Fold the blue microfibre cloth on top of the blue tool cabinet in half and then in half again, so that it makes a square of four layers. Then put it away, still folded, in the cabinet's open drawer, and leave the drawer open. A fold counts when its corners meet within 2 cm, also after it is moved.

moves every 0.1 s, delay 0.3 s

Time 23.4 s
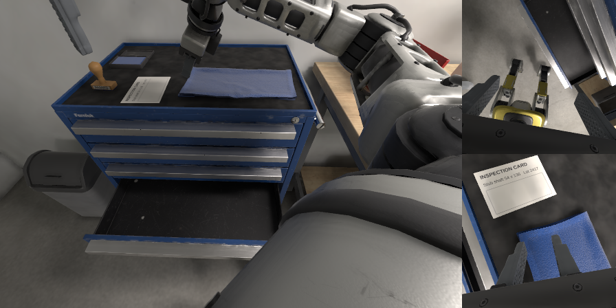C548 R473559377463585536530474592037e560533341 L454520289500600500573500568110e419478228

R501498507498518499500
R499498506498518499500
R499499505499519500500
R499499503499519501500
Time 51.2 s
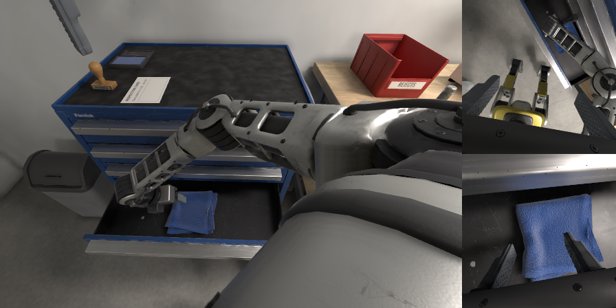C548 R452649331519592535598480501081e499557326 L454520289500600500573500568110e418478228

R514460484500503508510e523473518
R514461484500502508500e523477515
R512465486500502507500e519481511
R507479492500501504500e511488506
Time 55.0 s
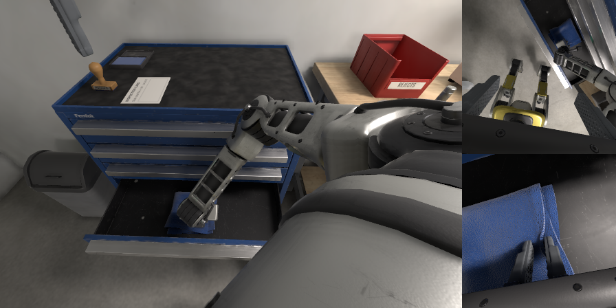C548 R476668330502590543600500496018e517566331 L454520289500600500573500568110e418478228

hold
hold
R500501500
hold
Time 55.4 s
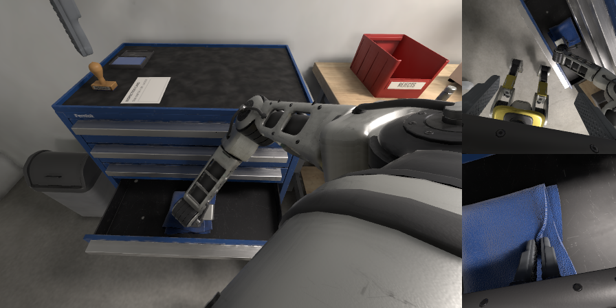C548 R474668330502590543600500496003e516566331 L454520289500600500573500568110e418478228

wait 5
R501500500
hold
hold
hold
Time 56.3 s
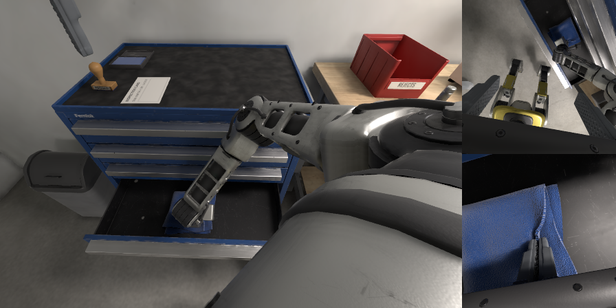C548 R474668330502590543600500496003e516566331 L454520289500600500573500568110e418478228

R500495501
R501489501
R502486502
R504488503
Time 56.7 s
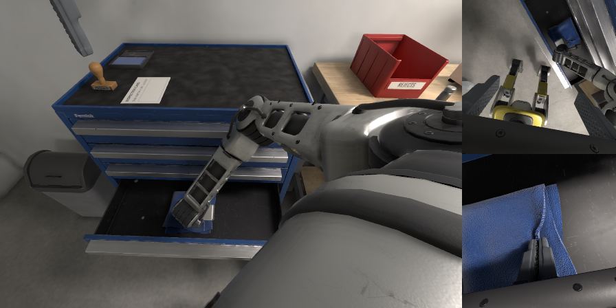C548 R474667330502590543600500496003e516565331 L454520289500600500573500568110e418478228

R505495505
R506504504
R505510503
R503511502
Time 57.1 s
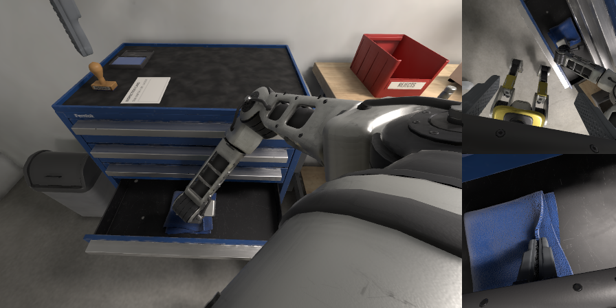C548 R476663331502590543600500496003e519562334 L454520289500600500573500568110e418478228

R500507500
hold
R500500500
hold
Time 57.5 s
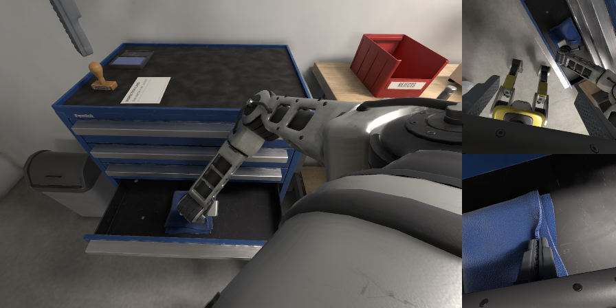C548 R477667332502590543600500496003e519565333 L454520289500600500573500568110e418478228

hold
R500493500
R501488499
R503491498e501492504
R506498498
R504506498
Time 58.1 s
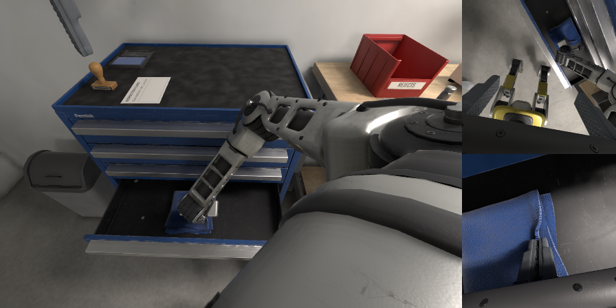C548 R477665332502590543600500496003e520563334 L454520289500600500573500568110e418478228

R502511499
R500508500
hold
hold
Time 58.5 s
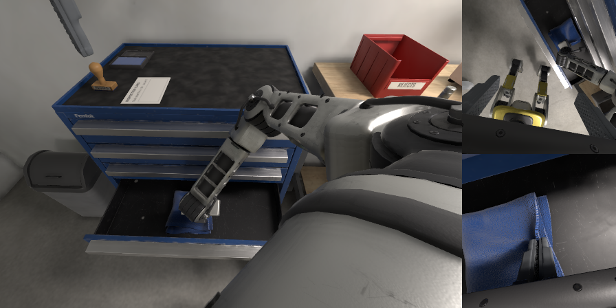C548 R479664332502590543600500496003e520563334 L454520289500600500573500568110e418478228

hold
R500500500500500500515
hold
hold
hold
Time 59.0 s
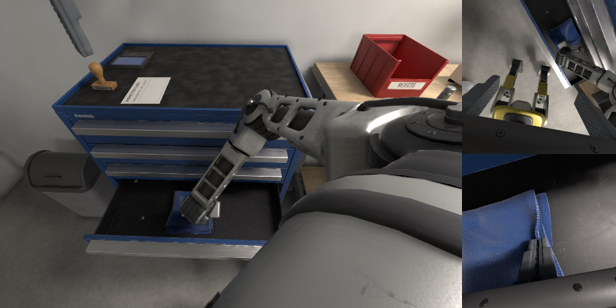C548 R479666331502590543600500496004e520564333 L454520289500600500573500568110e418478228

R500500500500500500512
R501499500
R503496500500500500510
R504489499
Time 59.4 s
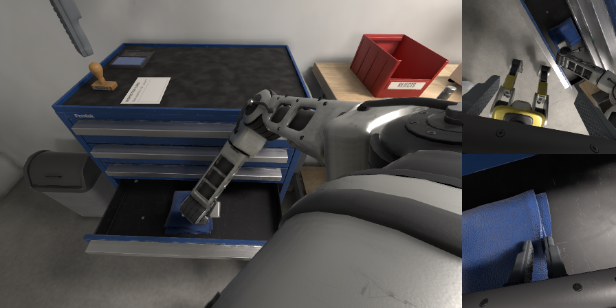C548 R479666331502590543600500496030e520564333 L454520289500600500573500568110e418478228

R504481496500500500504
R504474495
R503472496e505482509
R501481498
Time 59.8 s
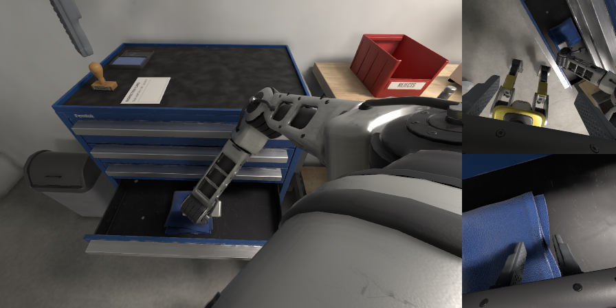C548 R480663331502590543600500496044e522561335 L454520289500600500573500568110e418478228

R500493499
hold
hold
R496484495498500500520
